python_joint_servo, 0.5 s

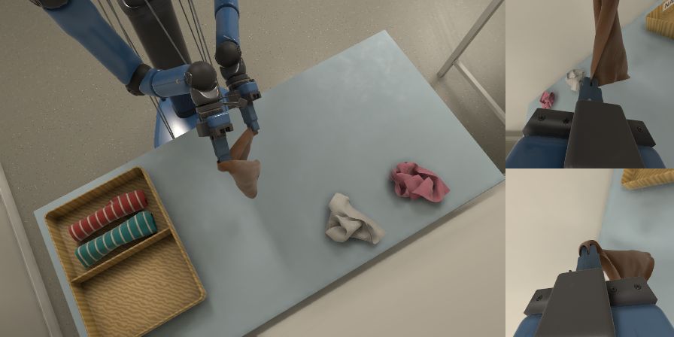R joints -35 15 119 -41 -86 95, 583 -44 366, 85 -21 -49, -53 -35 -77, 2. L joints -25 -18 130 -20 -45 -23, 496 85 269, 92 -15 -36, -36 -67 -64, 2. Torso joints 759. Base. Camera 932 -107 1318, -29 12 -95, 49 87 -4
right.servo_j([-0.605, 0.256, 2.081, -0.713, -1.492, 1.655])
right.gripper.move(0.002)
left.servo_j([-0.431, -0.313, 2.263, -0.353, -0.793, -0.409])
left.gripper.move(0.002)
torso.move(0.759)
base.move(0.000, 0.000, 0.000)

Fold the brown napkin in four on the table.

right.servo_j([-0.541, 0.100, 2.207, -0.580, -1.414, 1.898])
left.servo_j([-0.412, -0.270, 2.332, -0.324, -0.985, -0.779])
left.gripper.move(0.000)
